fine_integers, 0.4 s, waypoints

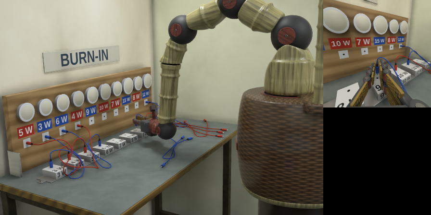R 662 -399 859, 63 -77 -8, -77 -63 0, 10. Base. Camera 238 1284 1309, 17 -96 -22, -98 -17 -3
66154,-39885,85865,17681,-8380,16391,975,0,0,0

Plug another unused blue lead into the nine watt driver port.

66173,-39921,85834,17711,-8406,16382,0,43,11,0
